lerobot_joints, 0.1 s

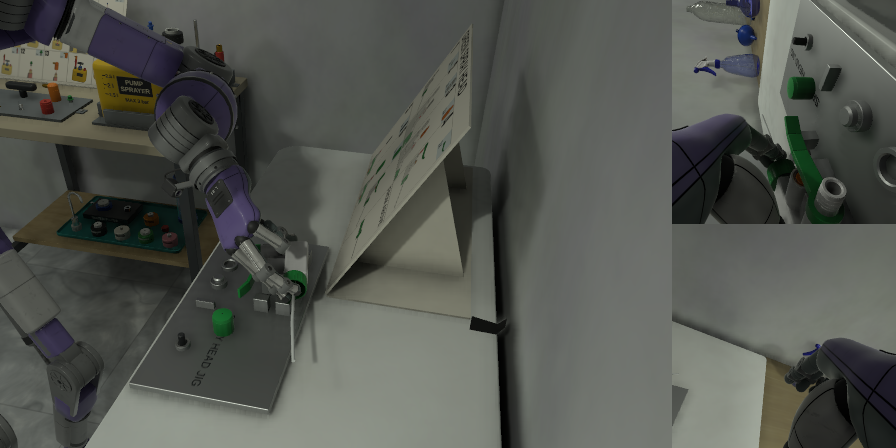R joints 138 41 -63 92 -101 107 -134, 520 -185 417, 0 0 -100, 100 0 0, 96, tips 15 -12 123, 21 106 124, 4 106 125, -13 107 122. L joints 73 42 -58 110 16 -58 -8, 609 138 51, 65 39 -65, -53 85 -2, 96, tips 15 11 124, 24 -102 125, 6 -105 126, -10 -40 66. Torso joints 429. Camera 950 -343 508, -41 72 -56, 86 51 3
{"right_j1.pos": 138.3, "right_j2.pos": 41.3, "right_j3.pos": -62.9, "right_j4.pos": 91.7, "right_j5.pos": -101.2, "right_j6.pos": 107.2, "right_j7.pos": -134.0, "right_grip.pos": 100, "right_thumb_x.pos": 14.9, "right_thumb_y.pos": -12.0, "right_thumb_z.pos": 123.1, "right_index_x.pos": 21.1, "right_index_y.pos": 105.6, "right_index_z.pos": 124.2, "right_middle_x.pos": 3.9, "right_middle_y.pos": 106.3, "right_middle_z.pos": 125.3, "right_ring_x.pos": -12.6, "right_ring_y.pos": 106.7, "right_ring_z.pos": 121.6, "left_j1.pos": 72.6, "left_j2.pos": 41.7, "left_j3.pos": -58.2, "left_j4.pos": 110.1, "left_j5.pos": 15.8, "left_j6.pos": -58.0, "left_j7.pos": -8.2, "left_grip.pos": 100, "left_thumb_x.pos": 14.8, "left_thumb_y.pos": 10.5, "left_thumb_z.pos": 123.5, "left_index_x.pos": 23.7, "left_index_y.pos": -102.3, "left_index_z.pos": 125.5, "left_middle_x.pos": 6.2, "left_middle_y.pos": -104.7, "left_middle_z.pos": 125.6, "left_ring_x.pos": -9.8, "left_ring_y.pos": -40.0, "left_ring_z.pos": 66.2, "t1.pos": 428.5}

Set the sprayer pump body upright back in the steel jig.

{"right_j1.pos": 138.3, "right_j2.pos": 41.3, "right_j3.pos": -62.9, "right_j4.pos": 91.6, "right_j5.pos": -101.2, "right_j6.pos": 107.1, "right_j7.pos": -134.0, "right_grip.pos": 100, "right_thumb_x.pos": 14.9, "right_thumb_y.pos": -12.0, "right_thumb_z.pos": 123.1, "right_index_x.pos": 21.1, "right_index_y.pos": 105.6, "right_index_z.pos": 124.2, "right_middle_x.pos": 3.9, "right_middle_y.pos": 106.3, "right_middle_z.pos": 125.3, "right_ring_x.pos": -12.6, "right_ring_y.pos": 106.7, "right_ring_z.pos": 121.6, "left_j1.pos": 72.6, "left_j2.pos": 41.7, "left_j3.pos": -58.2, "left_j4.pos": 110.2, "left_j5.pos": 15.8, "left_j6.pos": -58.0, "left_j7.pos": -8.2, "left_grip.pos": 89, "left_thumb_x.pos": 14.8, "left_thumb_y.pos": 5.9, "left_thumb_z.pos": 124.5, "left_index_x.pos": 23.7, "left_index_y.pos": -95.0, "left_index_z.pos": 125.4, "left_middle_x.pos": 6.2, "left_middle_y.pos": -98.9, "left_middle_z.pos": 124.7, "left_ring_x.pos": -9.8, "left_ring_y.pos": -40.0, "left_ring_z.pos": 66.3, "t1.pos": 428.6}
